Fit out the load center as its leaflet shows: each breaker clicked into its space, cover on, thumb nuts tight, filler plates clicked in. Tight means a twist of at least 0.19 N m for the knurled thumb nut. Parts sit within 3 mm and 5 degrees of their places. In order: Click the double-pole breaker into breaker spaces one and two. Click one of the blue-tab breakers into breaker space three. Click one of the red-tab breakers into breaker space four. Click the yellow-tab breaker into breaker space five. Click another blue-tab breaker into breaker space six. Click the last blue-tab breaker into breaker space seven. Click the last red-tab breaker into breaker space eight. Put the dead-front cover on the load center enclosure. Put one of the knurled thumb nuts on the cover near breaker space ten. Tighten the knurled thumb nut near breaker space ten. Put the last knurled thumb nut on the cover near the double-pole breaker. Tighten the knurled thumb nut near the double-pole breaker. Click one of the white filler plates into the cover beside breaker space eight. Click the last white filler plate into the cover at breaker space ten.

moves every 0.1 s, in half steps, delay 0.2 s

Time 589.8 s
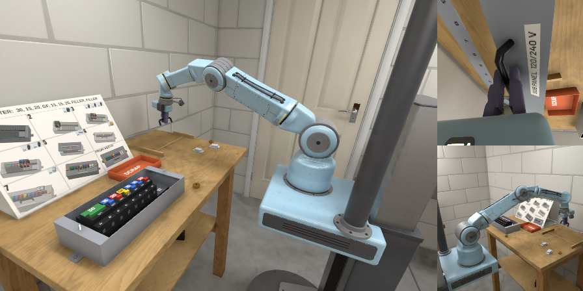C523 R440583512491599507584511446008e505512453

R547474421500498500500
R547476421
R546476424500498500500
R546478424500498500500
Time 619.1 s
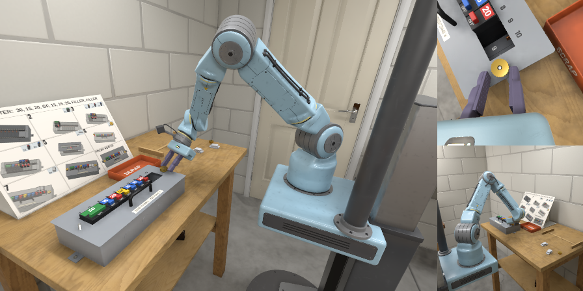C523 R459595416451570448427500568031e511497397

hold
R484500485
R472500468
R482502469
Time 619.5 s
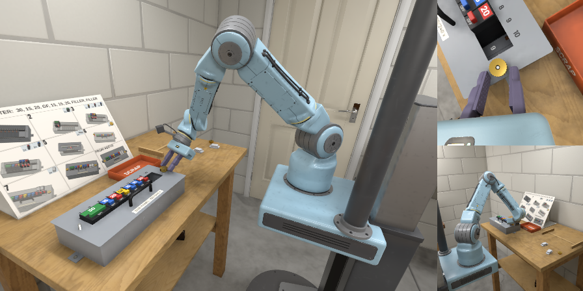C523 R459595416451570448427500569031e511497396

R505500484
R523498508
R534500522
R525500524
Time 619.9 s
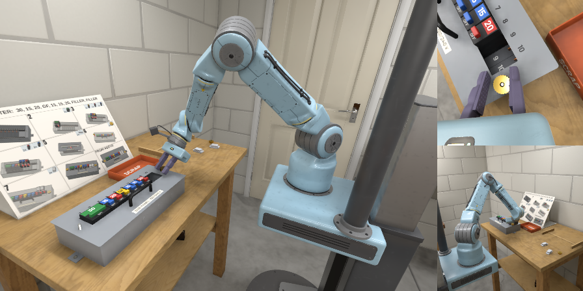C523 R456595411450570448427500569031e512497394

R504500512
R481500491e495510486
R472500476
R484500472
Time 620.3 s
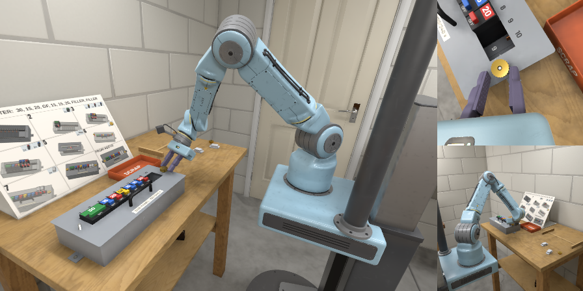C523 R458595415451570448427500569031e511497395

R505500486
R523500508
R534500522
R524500522
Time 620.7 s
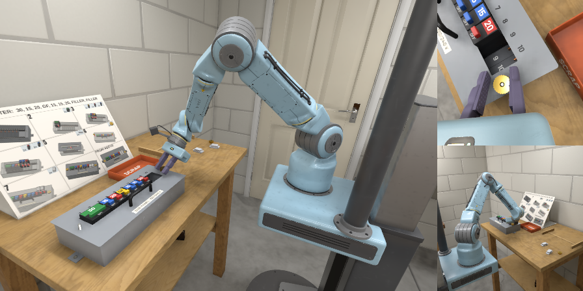C523 R456595411450570448427500569031e512497393

R508500514
R486498495
R473498477
R484502472500500500500
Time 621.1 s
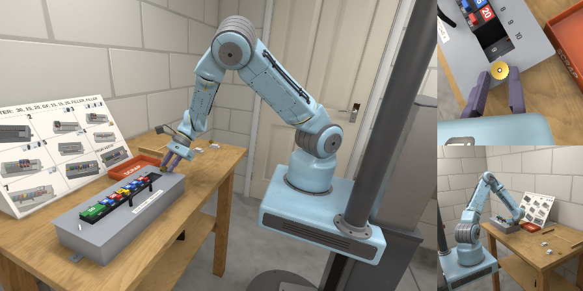C523 R459595415451570448427500569031e511497395

R505500484
R523500508
R534500522
R529500526
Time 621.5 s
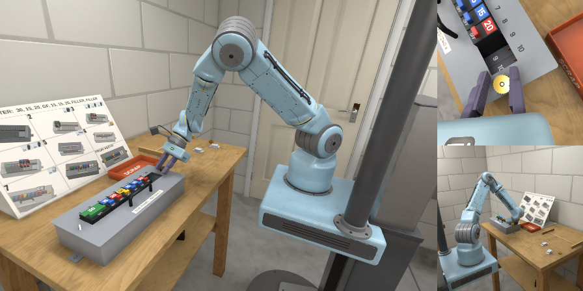C523 R456595411450569448427499569031e512497394

R514498522
R504496512
hold
hold
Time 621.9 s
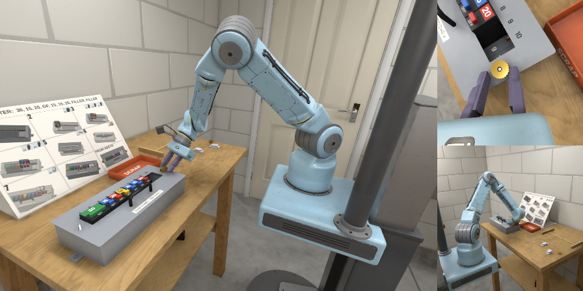C523 R459594416450569448427500569031e511496397

hold
R493502490
R486502481500500500470e497508480
R490502483e499508481
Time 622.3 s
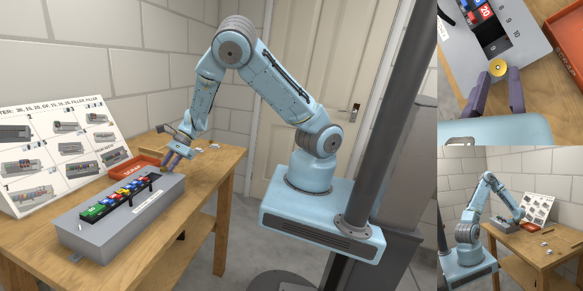C523 R459595415451570448427500569031e511496396

hold
hold
hold
hold
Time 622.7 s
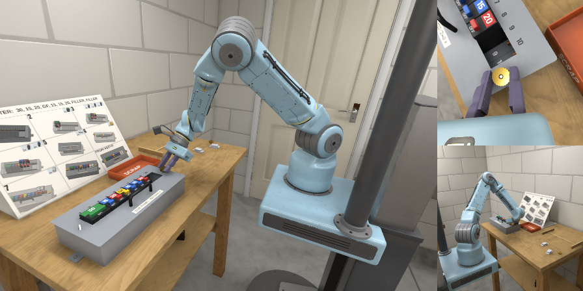C523 R457595413451570448427500568025e511497394

R498500501500502500500
R500500503500514500500
R501500504500530500500
R502500506500548500500
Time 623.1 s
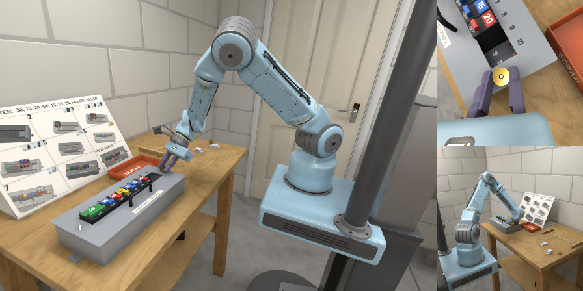C523 R457595413449569449429500571025e512497393

R502500506500558500500
R505500506500562500500
R505500506500562500500e533512416
R505500506499552498500e531514428
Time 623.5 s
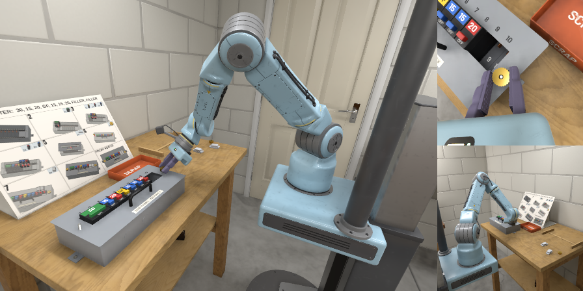C523 R458595414433569472461500592025e517498380

R505500506499540498500e525510447
R504500505500530500500
R502500503500520500500
R501500502500510500500
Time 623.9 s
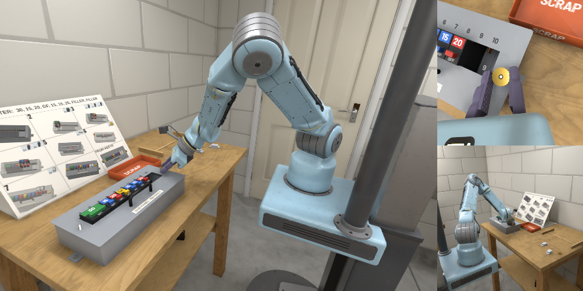C523 R459595415428569493491500600025e522500368

hold
hold
R501500504500510500500
R502500503500522500500
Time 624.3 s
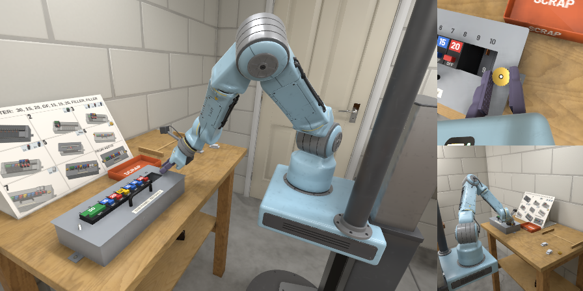C523 R459595415428569496494500600025e523500367

R502500503500532500500
R502500503500536500500
R505500504500532500500
R505500504500526500500
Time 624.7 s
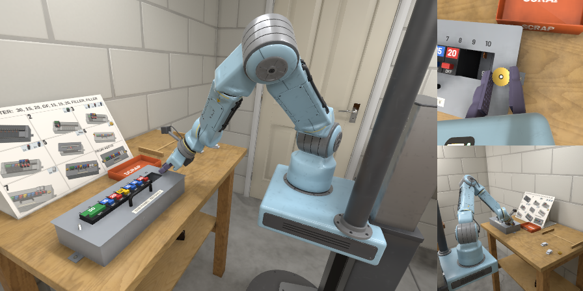C523 R459595415429569510515500599025e527502361

R504500502500520500500
R502500503500518500500
hold
hold
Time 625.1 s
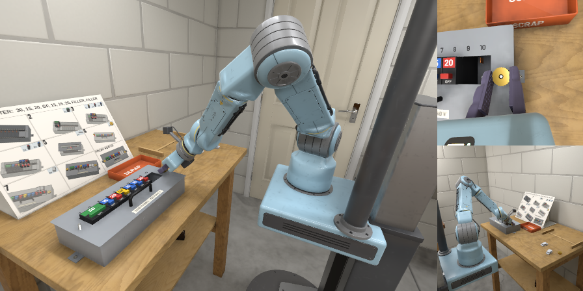C523 R460595415431569521529500596025e530503357

hold
R500500500500500500500
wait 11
R500500500500500500515
R500500503500502500504
hold
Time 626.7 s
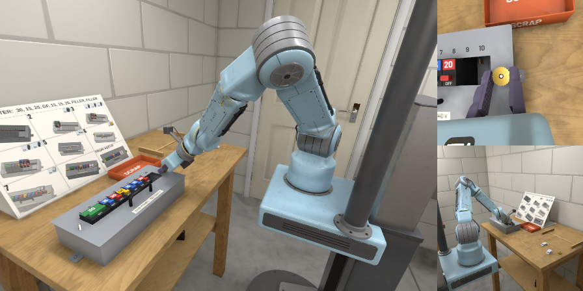C523 R460595415431569521530500595024e531503356

R500500503502502499500
hold
hold
hold
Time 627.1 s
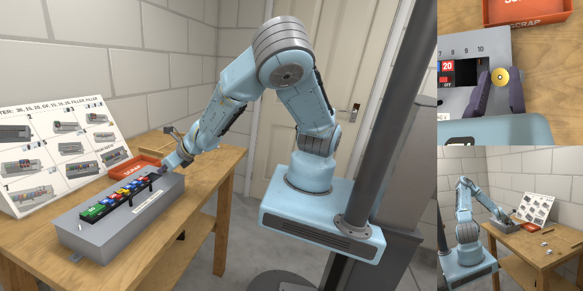C523 R460595416432569523531500595029e531503356

R500496500
R501488502
R503474508
R506462515499500498506
R514456539499498498500
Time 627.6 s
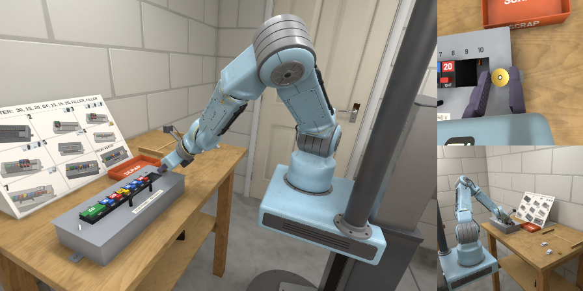C523 R460593416432569523531500595029e532500358

R522454563499498498500
R527460584499498498500
R533462600499496496500
R536464607499496496500
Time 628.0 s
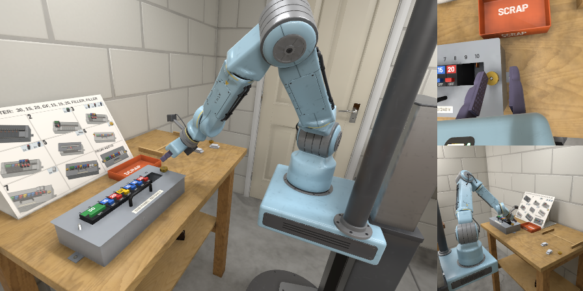C523 R464584426432570522530500595035e533489371

R535464608498496497500
R536470610499496496500
R537478612499498496500
R537486612499498496500
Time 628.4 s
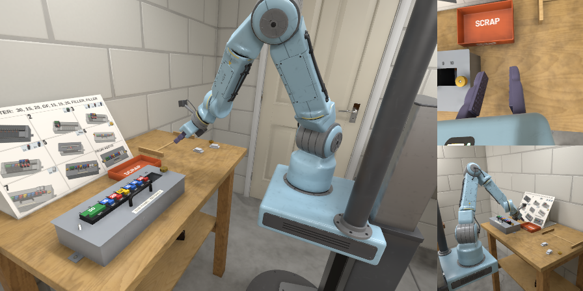C523 R471576449433572519527500596035e533478393

R536494610498496497500
R538502613498496497500
R537506612499496496500
R536514607499496496500
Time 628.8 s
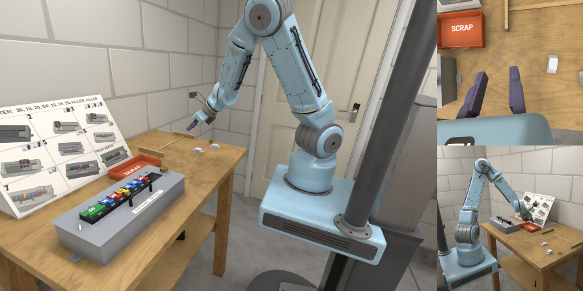C523 R479573473435574517525500597035e530477413

R534522604
R534530601499498496500
R532536595499496496500
R531540594e472550587
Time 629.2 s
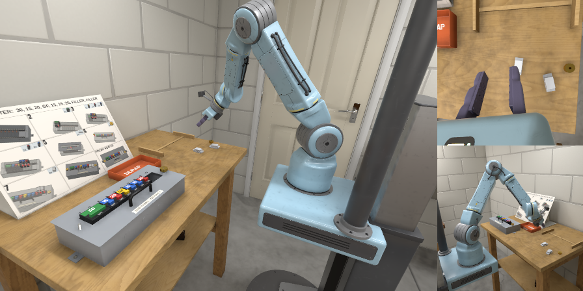C523 R487577497437576515522500597035e524483432

R530546592499498498500e475554588
R526550580499496498500e481554583
R526558573499496498500
R522560561500498497500
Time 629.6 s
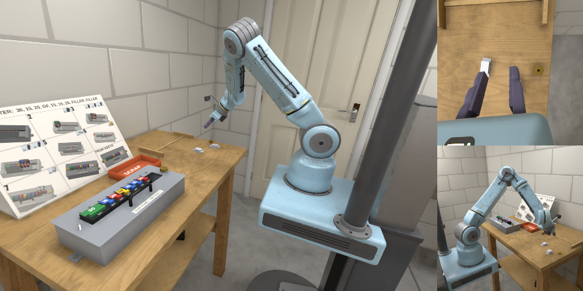C523 R493586516438578512520500598035e518494451

R517556550
R512542533
R507526520500500500500
R503510508
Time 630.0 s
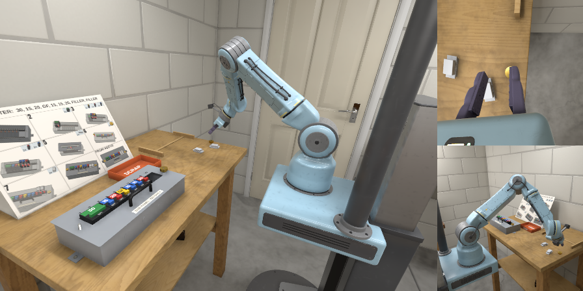C523 R497599529439579511518500598035e516505464

R501504502
hold
hold
R499506498
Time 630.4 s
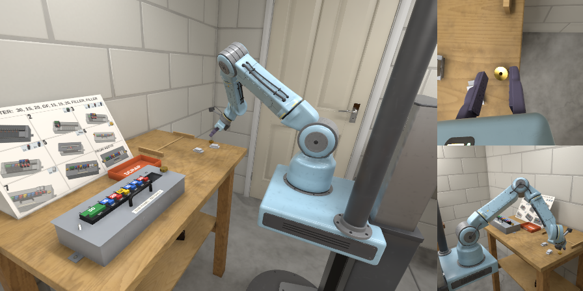C523 R498601531439579511518500598035e516506466

R498512497
R498522494
R499530491
R498532494
R498530497
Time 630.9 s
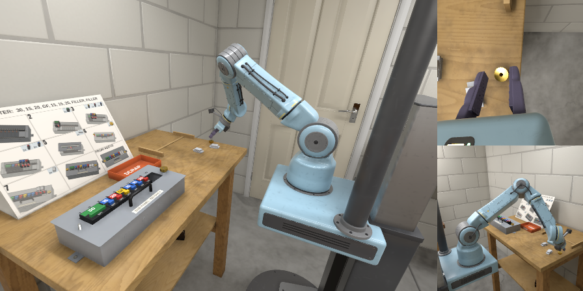C523 R498605530439579511518500598035e515508466

R499520498
R502512499499500498466
R500506497
R499502496500500500500
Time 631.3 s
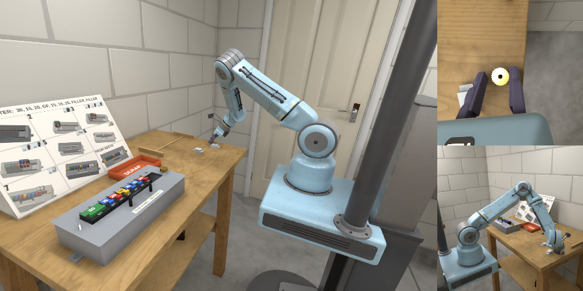C523 R497610529439579511518500598035e513512468

hold
hold
hold
hold
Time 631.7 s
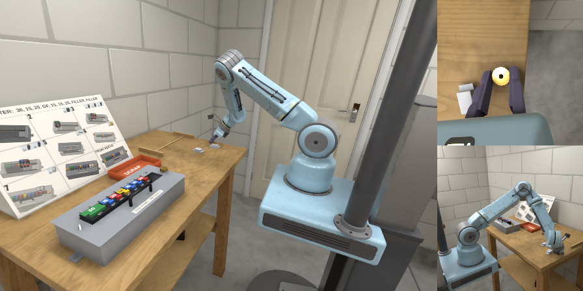C523 R497611528440579511518500598025e513512467

hold
hold
R500498500
hold
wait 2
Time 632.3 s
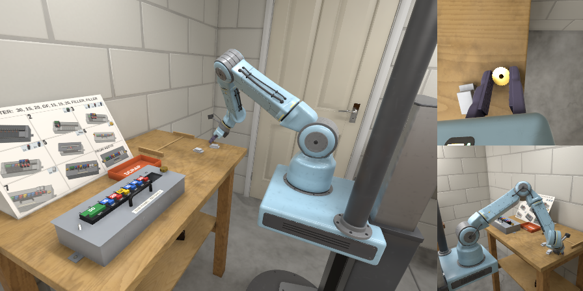C523 R497610528440579511518500598025e513511467

R500492500
R500482500
R500464500
R500448500
R500434500
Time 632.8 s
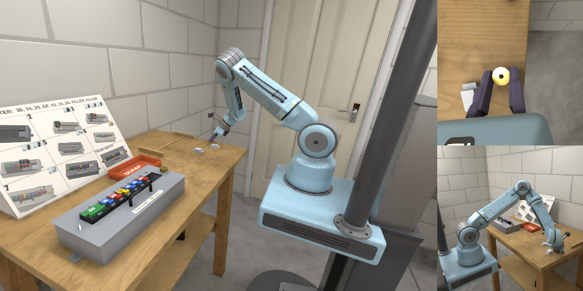C523 R497606528440579511518500598025e514508466

R500428497500498500500e518454470
R494430485500496500500
R486438468500494500500
R476454443500488500500
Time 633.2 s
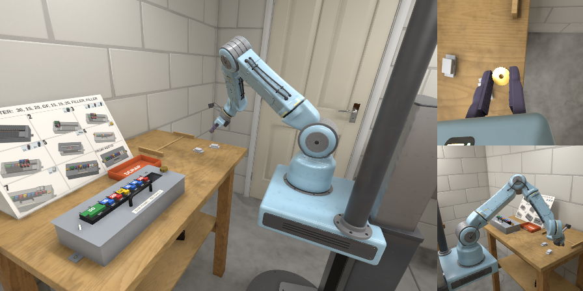C523 R497592527439579510517500599025e518498459

R467468420500482500500
R460482401499478498500
R457492390499476498500
R455498387499476498500
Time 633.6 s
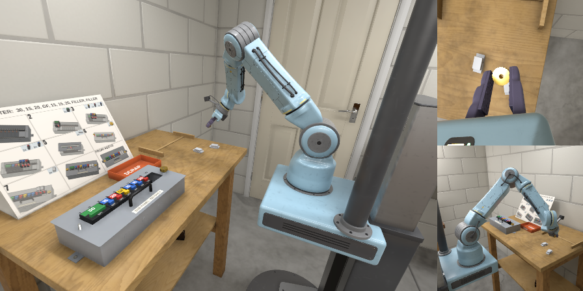C523 R490584511439579503505500600025e521489448

R454500383500474500500e498480432
R453500381500474500500
R453500381500474500500
R455500384500474500500
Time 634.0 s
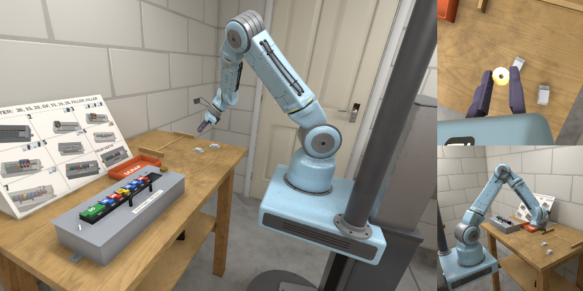C523 R481584486440579492486500599025e521485433

R456498386498476501500
R454500383500474500500
R455500384500474500500
R455500384500474500500e500500443
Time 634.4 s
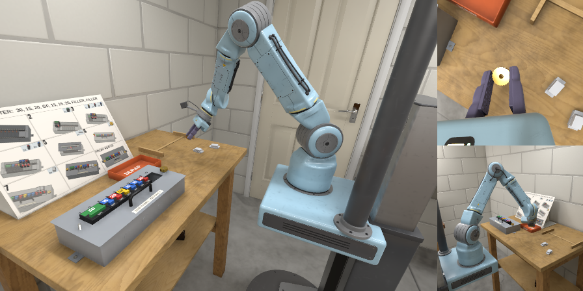C523 R471584460442579481468499595025e523482421

R455500384500476500500e500502443
R455500384500476500500e501504447
R455498384498474501500e499506448
R455498384500474500500
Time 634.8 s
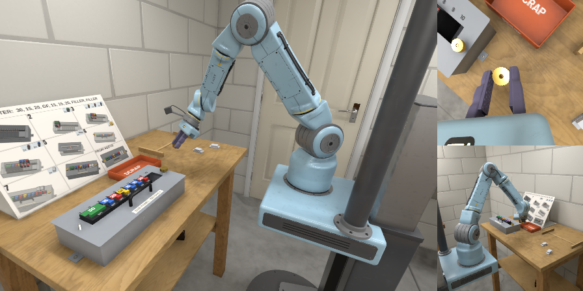C523 R461584435447579470451499587025e523482409

R454500383500474500500
R455500384500476500500
R458500385500474500500
R458500385498474501500
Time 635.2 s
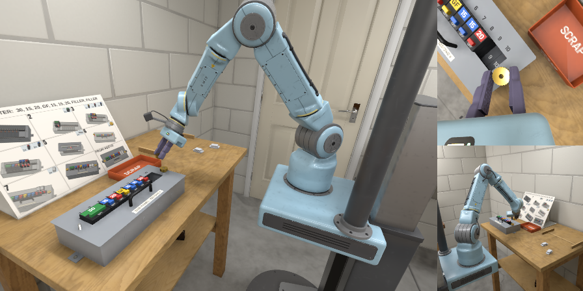C523 R451584410454579461435500576025e523484398

R456498386498476501500
R455500384500476500500e485532452
R456500386500474500500e483536450
R455500384500474500500
